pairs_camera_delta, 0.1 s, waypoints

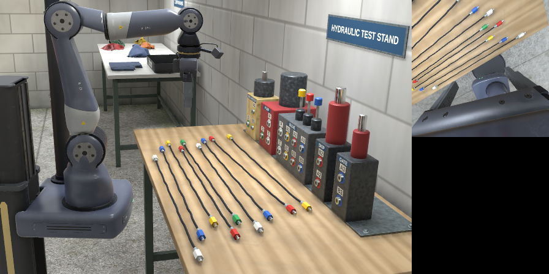R -50 -113 1438, -2 95 30, -1 30 -95, 110. Base. Camera 694, 2 -95 -30

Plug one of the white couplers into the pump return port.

position x=+0 y=+0 z=+2 | base forward=-30 left=+82 turn_left=+4.6
